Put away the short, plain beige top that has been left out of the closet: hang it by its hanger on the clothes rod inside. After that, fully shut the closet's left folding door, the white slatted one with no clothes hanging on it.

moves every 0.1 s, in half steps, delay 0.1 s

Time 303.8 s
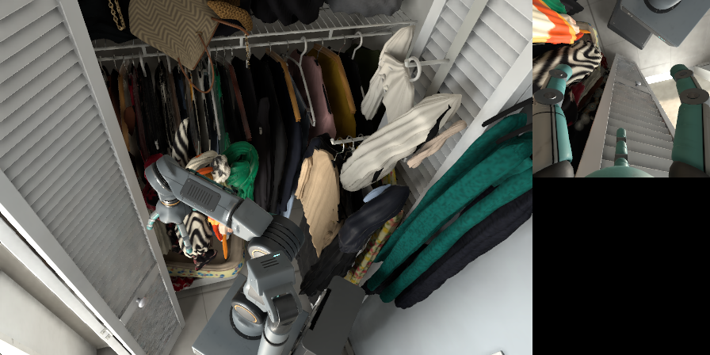C552 R455742392500600500450500413142t500418647i571541647m429541647e521684351

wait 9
R501494502501504502500t500501500i499500500m501500500
R506466504505518511500t500503501i496498502m504498502
R514436507510536520500t500511504i486492505m514492505
R519414509513550527500t500504500i497498500m503498500
R522406510514554529500i499499498m501499498
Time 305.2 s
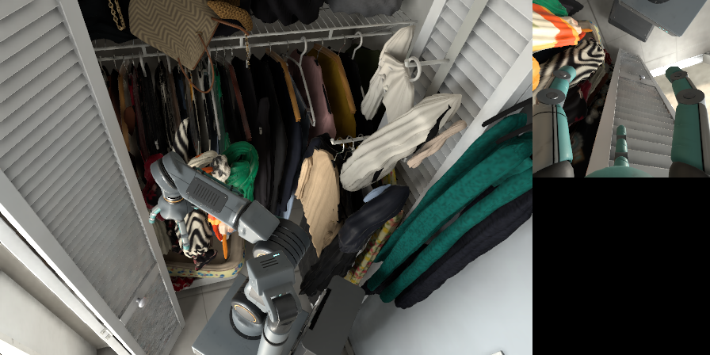C552 R456736393493600504439499421131t500425649i563537650m437537650e524685349

R522406510514554529500t500499498i503502497m497502497
R522406512514554529500t500507499i496498498m504498498
R522406512515554531500t500504499i498499499m502499499
R525408513513554531500t500504499i497498499m503498499
R525408513513554531500t500502500i496498500m504498500
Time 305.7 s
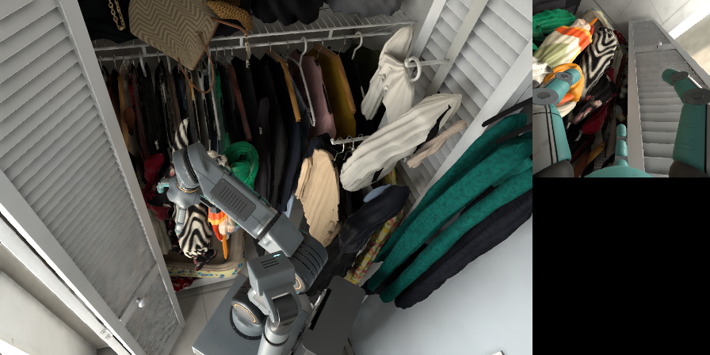C552 R461713396474594524411487456125t500429647i561535647m439535647e535687341

R528408516511554532500t500508500i496497500m504497500
R529410518512552534500t500508500i496497500m504497500
R529410518512552534500t500507500i496497500m504497500
R530412520512552534500t500506500i495498500m505498500
R531412522512552534500t500506500i495498500m505498500
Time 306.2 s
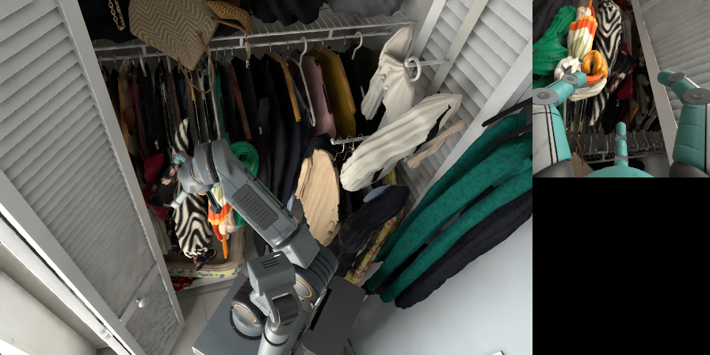C552 R467694400466584543406468488110t500439647i555532647m445532647e539689338

R534414525513550536500t500506500i495498500m505498500
R536416524511550537500t500506500i496497500m504497500
R537418526512550538500t500505500i496497500m504497500
R538420528512550538500t500506500i491495500m509495500
R538420530512548538500t500505500i495497500m505497500
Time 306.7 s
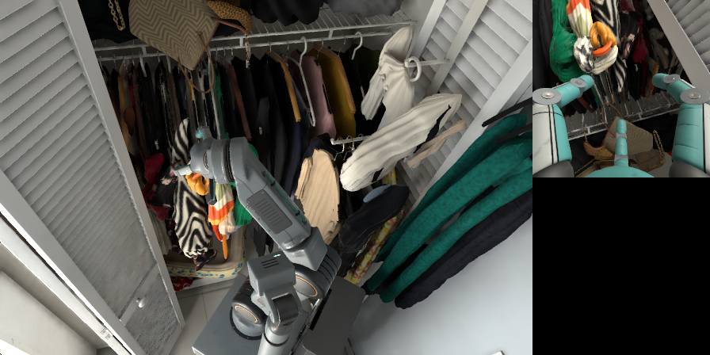C552 R474675405465570563420443519093t500448647i548528646m452528646e541689339

R541422531512548538500t500505500i496497500m505497500
R541424531512548540500t500504500i496497500m504497500
R543426530512548540500t500504500i496498500m504497500
R545428529513546542500t500505500i495498500m504498500
R545430529513546542500t500505500i491495500m504498500
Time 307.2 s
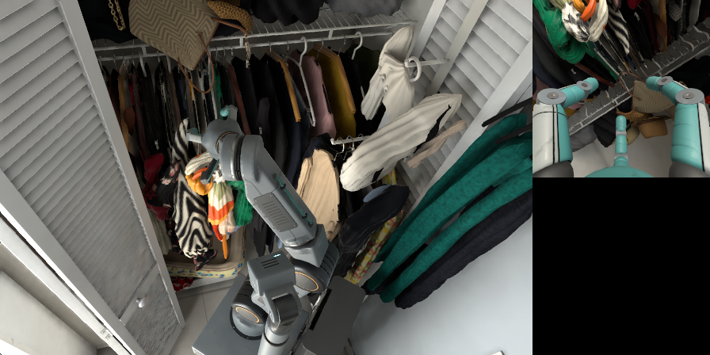C552 R484657412473553580453420537076t500455647i541523646m459523646e541689342

R545432529513546542500t500505500i496497500m504498500
R546434526513546542500t500505500i496497500m509495500
R548436526515546541500t500505500i496498500m504498500
R549438523516544543500t500505500i491495500m508496500
R549440519518544542500t500505500i496498500m504498500
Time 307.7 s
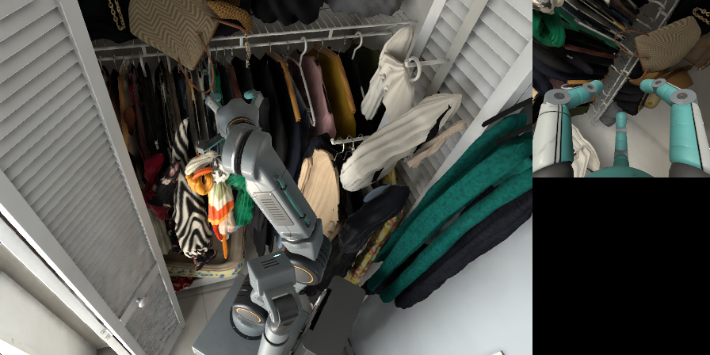C552 R496641418490537593499407537057t500464647i532518647m468519647e536687346

R552442515518544542500t500505500i496498500m509495500
R551444513518544542500t500505500i496498500m504497500
R554446510518542544500t500505500m504497500
R552448506520542544500i496497500m503498500
R551452503521540541500t500505499i493496498m508496498
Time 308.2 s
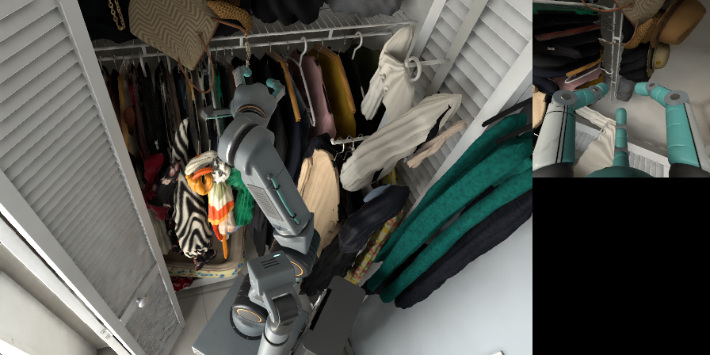C552 R509628420511524597540410517041t500472647i526515647m475514647e530685349

R533468501516528528500t500501500i498499500m501500500
R516484502
hold
hold
hold
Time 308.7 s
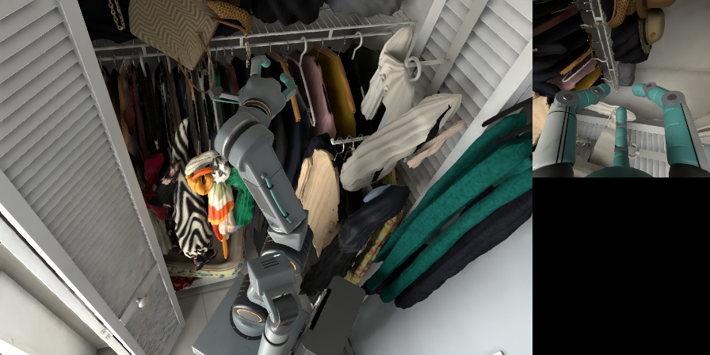C552 R514624420520519596553415505038t500473646i523513646m477514647e527685351

hold
hold
R497500503
R497498503
R497498503
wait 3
R499502503
R499508503e497508499
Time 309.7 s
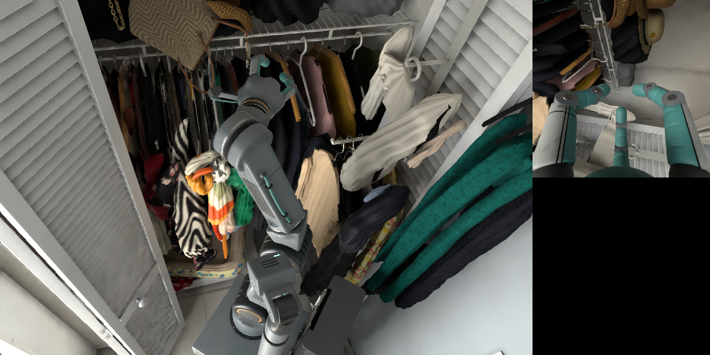C552 R513624420520519596552415506038t500473647i523513646m476514647e527685351

R499518503e496518502
R499528503e494530502
R499540503e496540502
R499550503e502548499
R499560503e511554495
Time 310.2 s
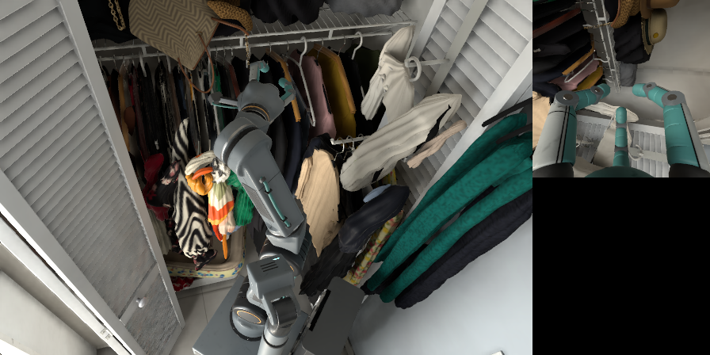C552 R513629420520519596552415506038t500473647i523513646m476514647e527692350

R499564503e517556493
R500562500e513556495
R500556500e504554498
R498556501e502554499
R499554503e500554500
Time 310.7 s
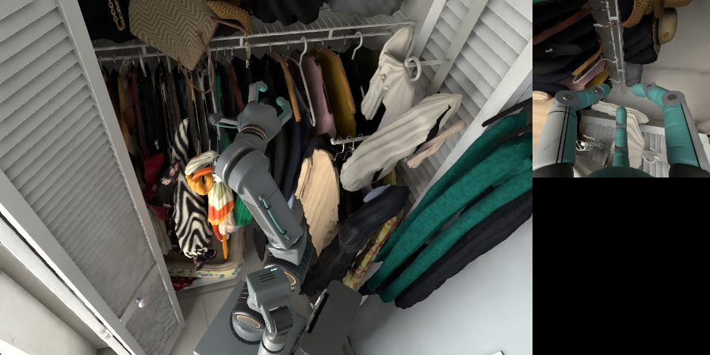C552 R513642420520519596552415505038t500473647i523513646m476514647e530702350

R499554503e500554500
R499554503e500552500
R499552503e496552502
R499552503e496552502
R498552501e496552502
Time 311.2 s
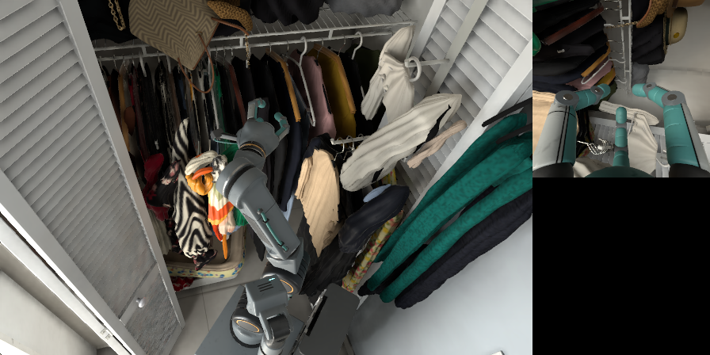C552 R513654420520519596552415505038t500473647i523513646m476514647e530714349

R498554501e500552500
R498554501e500552500
R501552502e498552501
R499550503e496552502
R499552503e498552501
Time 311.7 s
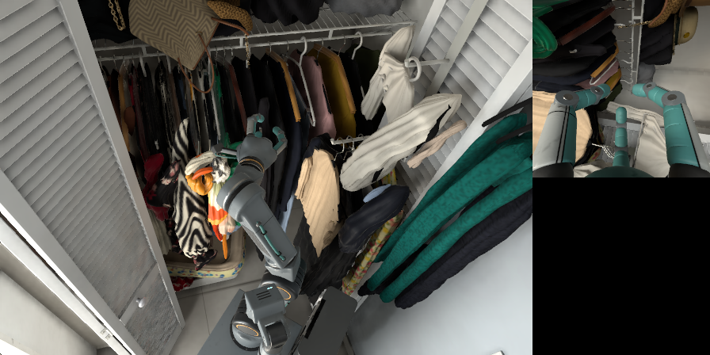C552 R513666420520519596552415506038t500473647i523513646m476514647e530726349

R499554503e500552500
R501552502e498552501
R500550500e496552502
R498550501e496552502
R498550501e496552502
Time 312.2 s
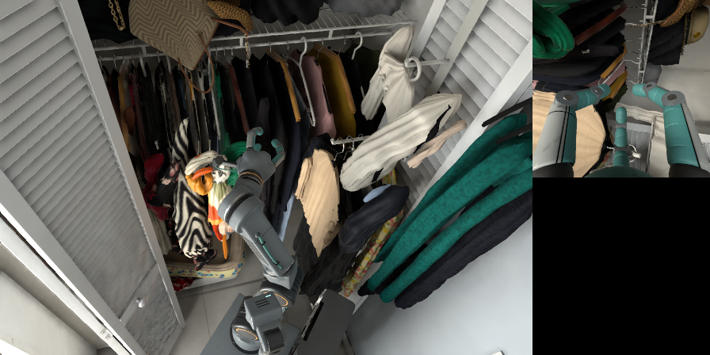C552 R513678420520519596552415505038t500473647i523513646m476514647e529738350

R499546503e488550503
R499538503e479546507
R499526503e483532505
R499514503e491518504
Re500504500
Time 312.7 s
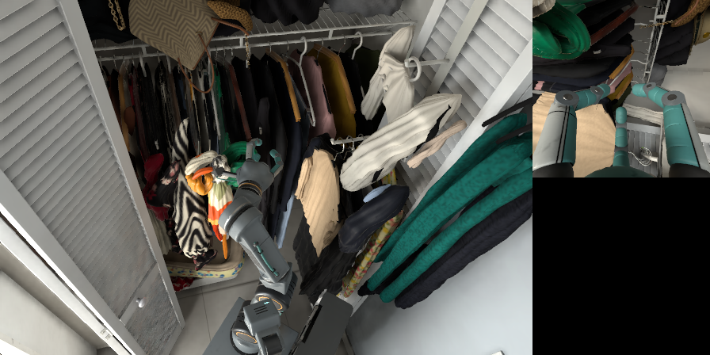C552 R513687420520519596552415506038t500473647i523513646m476514647e527749351

hold
hold
R524500490
R549500482498498501500
R569502473
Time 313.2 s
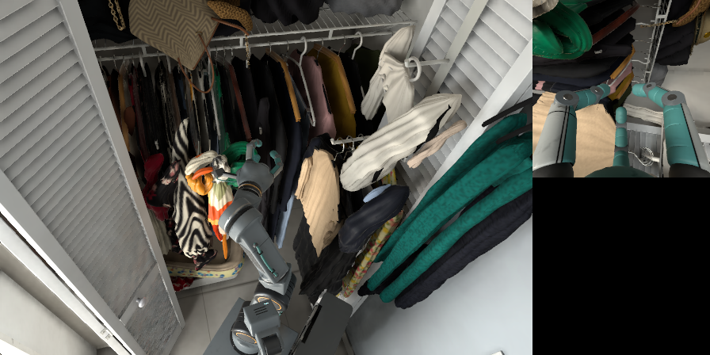C552 R515688420520519596552415506038t500473647i523513646m476514647e529750350

R575502471496496500500
R576504470
R583504470496496500500
R586504468
R587506470498496501500
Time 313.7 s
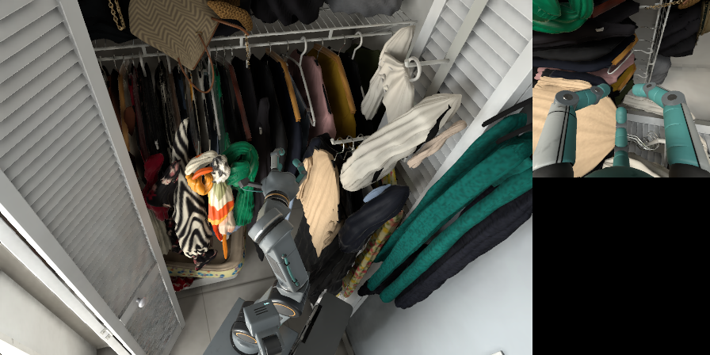C552 R531688413518521596552415509038t500473647i523513646m476514647e537751347

R586506468498496501500
R587508470496496502500
R587508470
R584508474496496500500
R577506487497498499500
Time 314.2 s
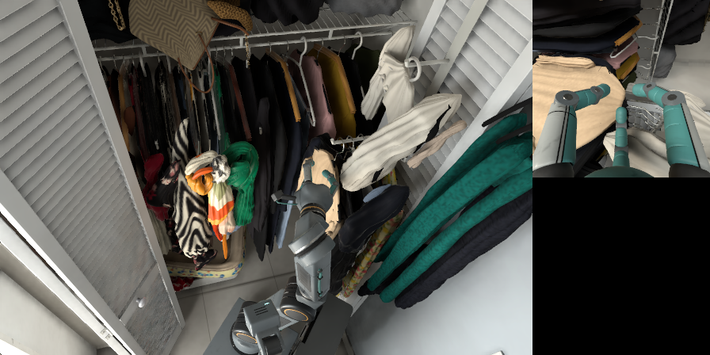C552 R552690405514523596553416512038t500473647i523513646m477514647e546754345

R564506504
R548504512
R533500512
R520498507
hold
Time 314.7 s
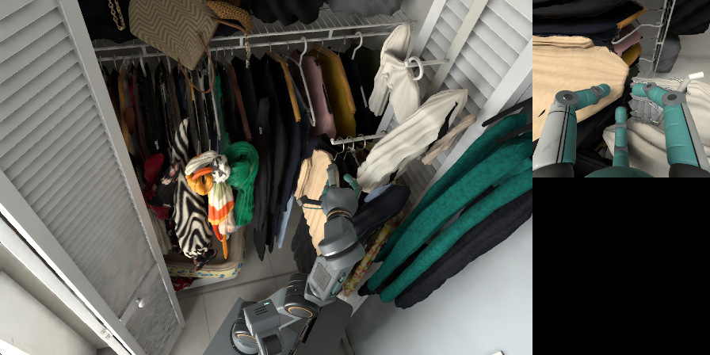C552 R564691405513524596552416513037t500473647i523514646m477513646e546754347

hold
hold
hold
hold
R494506516498500501500
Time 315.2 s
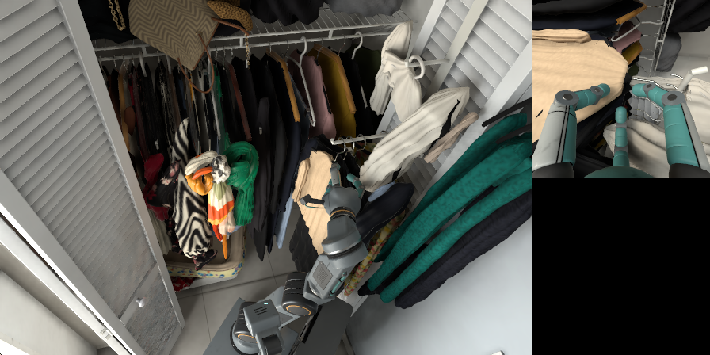C552 R566691406514524596552416513038t500473647i523514646m477513646e545753348

R491510530496498500500m499502500
R489514541494498500500m500501500
R486514545492498501500m499499500
R487516547492498501500m498497501
R488516544492498501500
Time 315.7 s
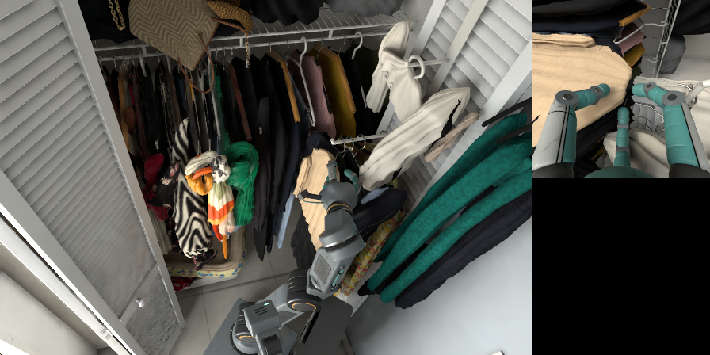C552 R564693411513527595552416517038t500473647i523514646m479517645e548754353

R491512536i496498500m500495501
R496508521496498502500i499500500m499494501
Rm498493502
Ri500501500
hold
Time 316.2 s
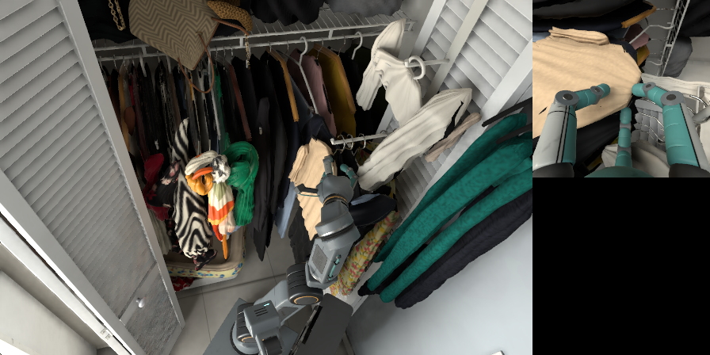C552 R563695415513530595552417519038t500473647i523513647m482519645e548754356

Rm498492502
hold
Rt500504499i494497498m499491500
Rt500513495i483491492m509485494
Rt500520491i474485486m519480488
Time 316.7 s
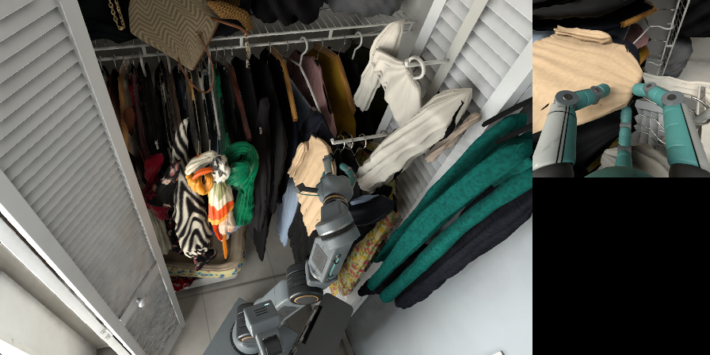C552 R563695415513530595552417519037t500474646i523513647m483519646e548754357

R497494508503498503500t500511496i483490492m514483492
R496480506509498501500t500505498i487491493m511485494
R497468503515498500500i488492493m513485493
R496458502519500499500t500504498i490495495m515488492
R495452498521500498500t500506498m516492492
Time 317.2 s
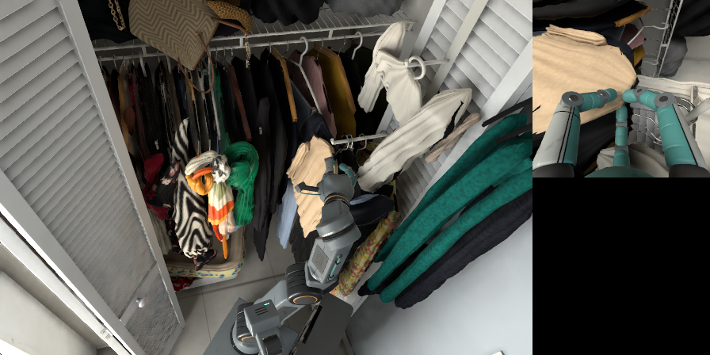C552 R563692416513525596552416515015t500484643i508504640m481510645e547754356

R497450497522502495500t500507497i497499499m518493491
R484460494518502497500t500509497i494497498m512494494
R460476488t500508497i492496497m511495495
R446490486504502498500t500494506i508506508m494505507
R458496492t500495505i507505507m495504506
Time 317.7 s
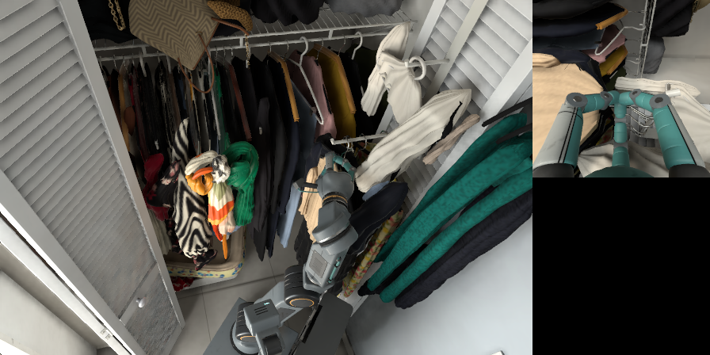C552 R560683414514512598551414503000t500490641i504501639m493503640e546753353

Rt500499504i505504506m497503505
Rt500504501i500500502m501500502
Rt500505500i497499501m504498500
Rt500506500i496498500m505497500
Rt500505500i496498500m505497500
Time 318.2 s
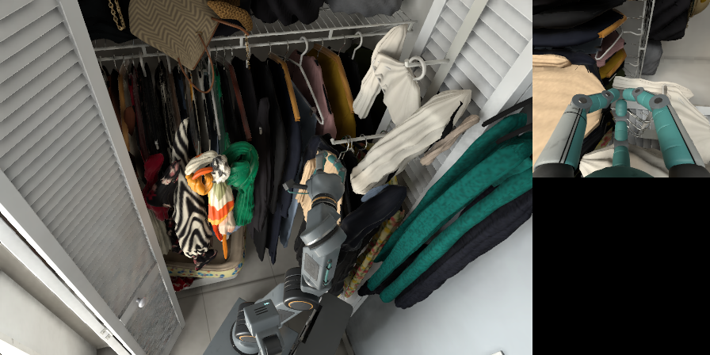C552 R555682413515512598551414503006t500489647i509505647m490506647e546753352

Rt500505500i495497500m505497500
Rt500506497i493496496m508496496
Rt500505497i494496496m506496496
Rt500506497i494496496m506496496
Ri494496497
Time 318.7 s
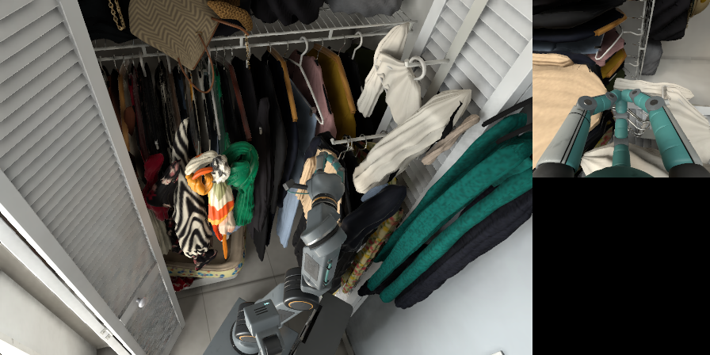C552 R555682413515512598551414503000t500493647i507504647m494504647e546753352

Rm506496497
hold
hold
hold
Rt500505498i494497497m506497497
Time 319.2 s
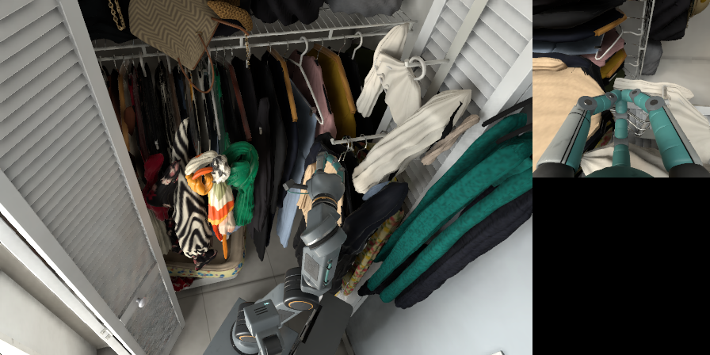C552 R555682413515512598551414503000t500493647i507504647m494504648e546753352

hold
hold
hold
hold
hold
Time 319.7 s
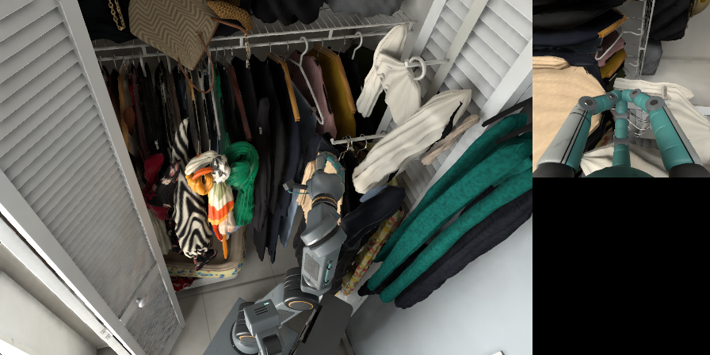C552 R555682413515512598551414503000t500493647i507504647m494504648e546753352

hold
hold
hold
hold
Rt500504498
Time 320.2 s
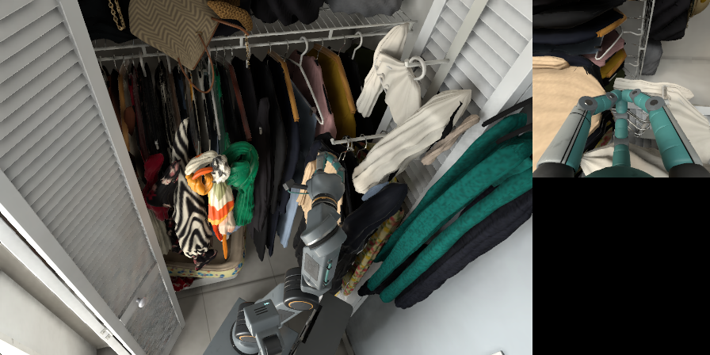C552 R555682413515512598551414503000t500493647i507504647m494504648e546753352

hold
hold
hold
hold
hold
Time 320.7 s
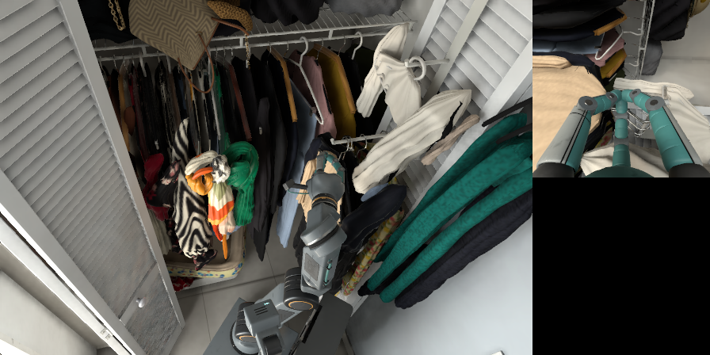C552 R555682413515512598551414503000t500493647i507504647m494504648e546753352

hold
hold
Ri495497497
Rm505497497
hold
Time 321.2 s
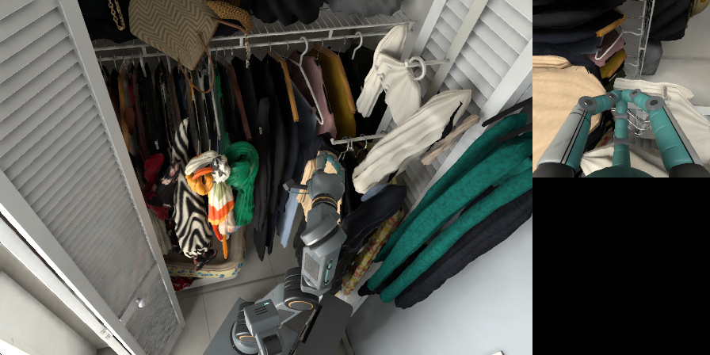C552 R555682413515512598551414503000t500493647i507504647m494504648e546753352

hold
Rt500504497
hold
hold
Rt500504498
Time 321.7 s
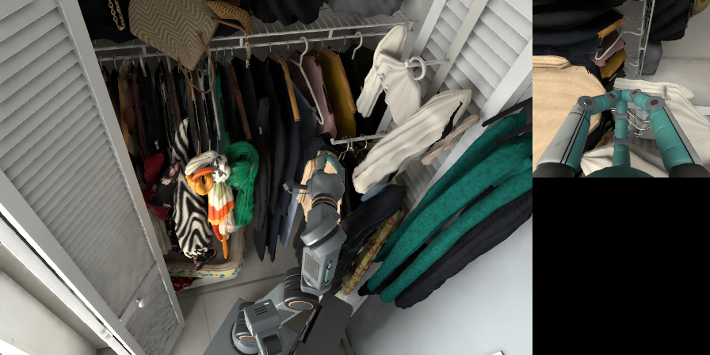C552 R555682413515512598551414503000t500493647i507504647m494504647e546753352

hold
hold
Rt500504498
hold
hold
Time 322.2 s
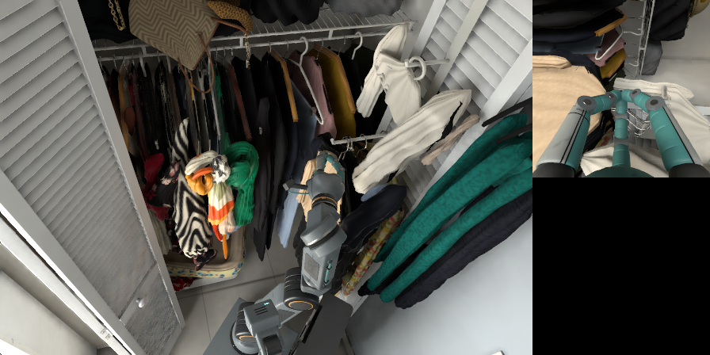C552 R555682413515512598551414503000t500493647i507504647m494504647e546753352

hold
Rm505498497
hold
hold
hold
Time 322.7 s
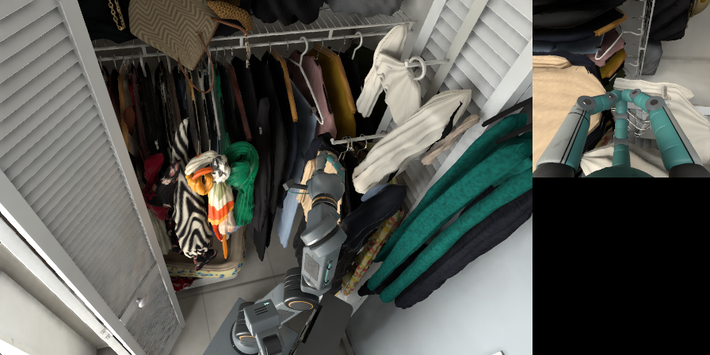C552 R555682413515512598551414503000t500493647i507504647m494504647e546753352

hold
hold
hold
hold
hold
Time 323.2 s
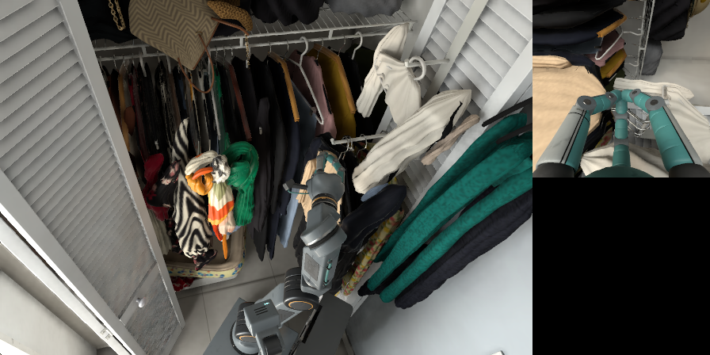C552 R555682413515512598551414503000t500493647i506504647m493504647e546753352

Ri495498497
hold
hold
hold
hold
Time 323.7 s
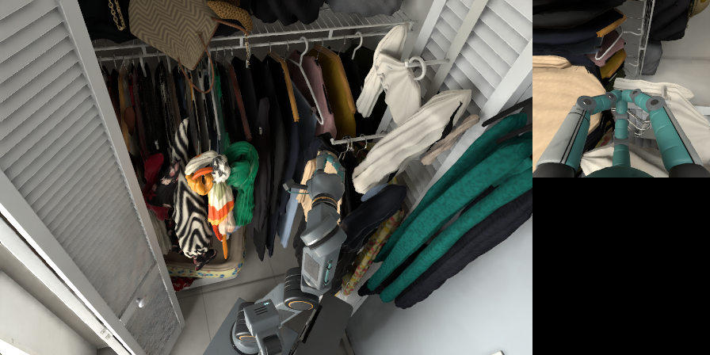C552 R555682413515512598551414503000t500493647i507504647m494504647e546753352

hold
hold
hold
hold
hold
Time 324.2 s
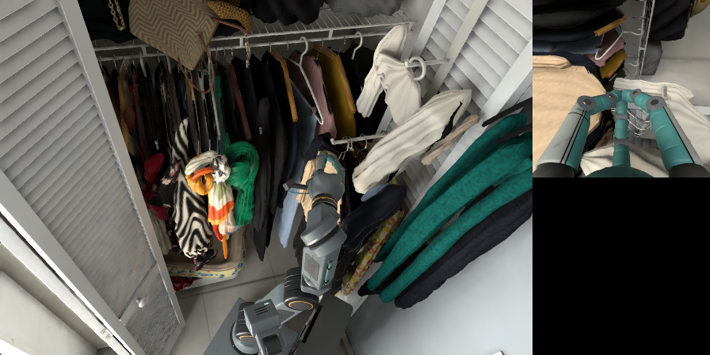C552 R555682413515512598551414503000t500493647i507504647m494504647e546753352

hold
hold
R498500501
R501502491498500501500t500501499i498499498m502499498
R505506481t500491500i507504500m493504500
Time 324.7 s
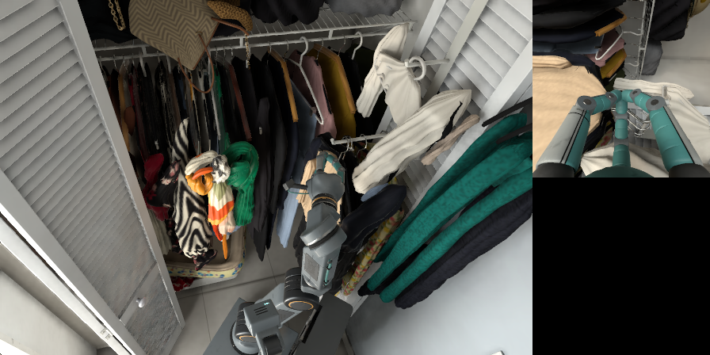C552 R555682413515512598551414503000t500493647i507504647m493505647e546753352

R506508474496498500500t500483500i515509500m485509500
R510508472496498500500t500480500i517510500m483510500
R509508475494498500500t500487500i512507500m488507500
R510510478
R514510486494498502500t500499500i502501500m498501500
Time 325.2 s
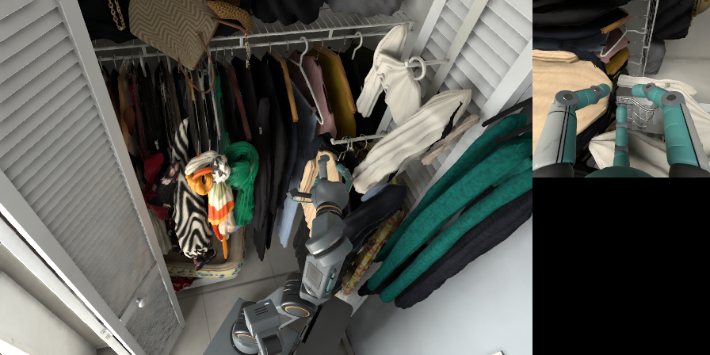C552 R558685407514515598551414506039t500472647i523514646m477514647e544753347

R518512492494498500500
R519512499494498500500t500501500i500499500m500499500
R520514502494498500500
R521514504494498500500
R518514506494498500500
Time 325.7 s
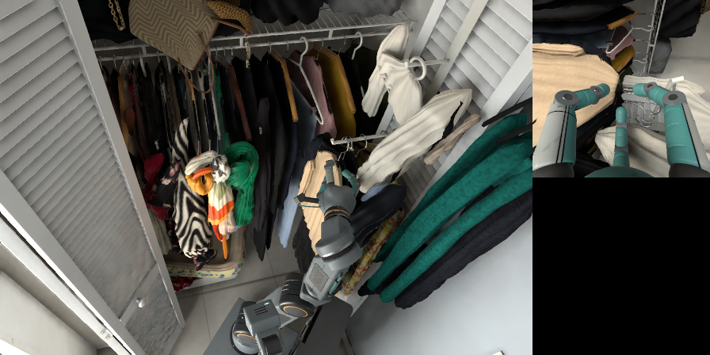C552 R562687405512519597552415510039t500473647i524514646m476514647e543753347

R512516508492500501500
R506518508490500502500
R500520511490500502500
R496520510489500500500
R493516509
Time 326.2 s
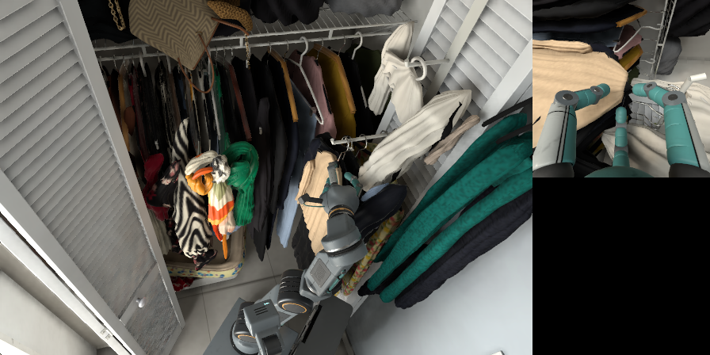C552 R564691407511525596552416516039t500473647i524514646m477514646e542752349

R482510508
R478504505498500501500
R478502505498500501500m499498500
R481502512496500502500
R485502521
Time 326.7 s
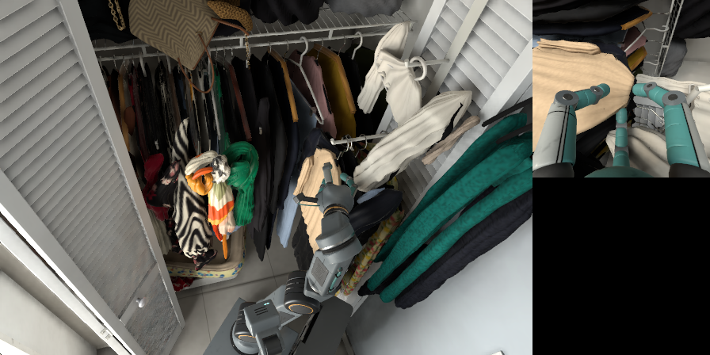C552 R561693408512528595553417518039t500473647i524514646m476514647e546754350

R491502525
R492504527497500499500
R494504526
R494504528496500500500
Rm498500501
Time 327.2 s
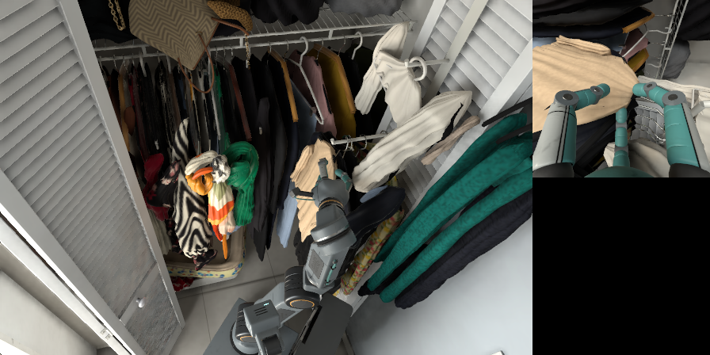C552 R559694412512530595552417519037t500473647i524514646m478513646e546753353

R499502518m497501501
R501502513501498502500m496501501
hold
Rm495501502
hold
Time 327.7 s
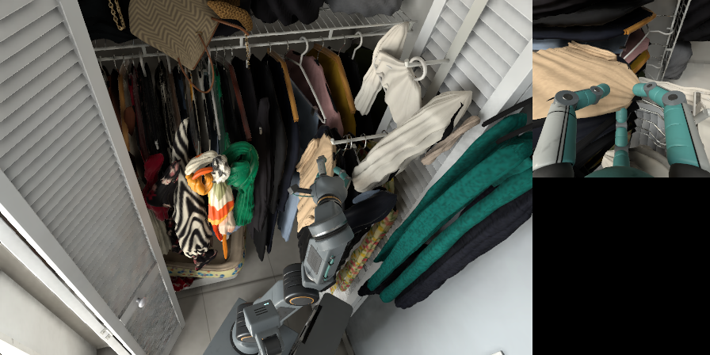C552 R558694414512531594553417520037t500473647i524514646m479513646e545753355

Rm494502502
hold
Rm494502502
Rm493502502
hold
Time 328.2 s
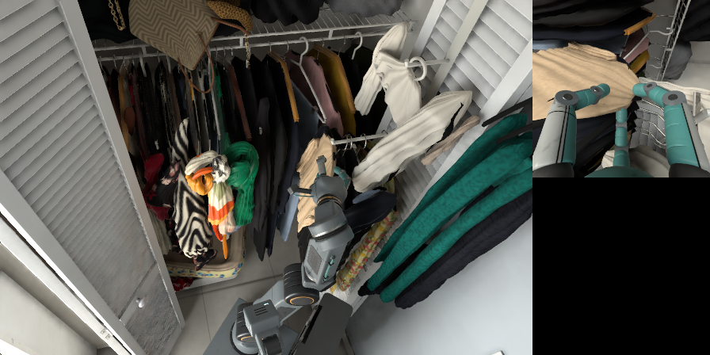C552 R558694414512531594553417520038t500473647i524514646m478513646e545753355

hold
Rm493502501
R504504505498498501500
R508510503496498502500m493501501
R510516502m493501502
R512520502494500502500m492499502
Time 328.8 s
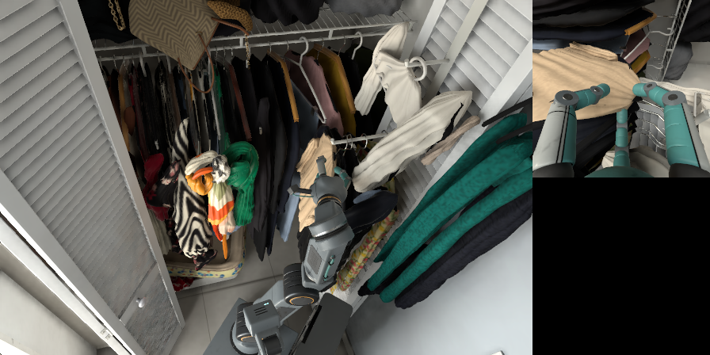C552 R558695414512532594552417521039t500473647i524514646m478515646e545753355

R512518508m491498502
R509510522m487494502
R507504532502498504500m485492503
R503498538m483491503
R504494540504496505500m483492503
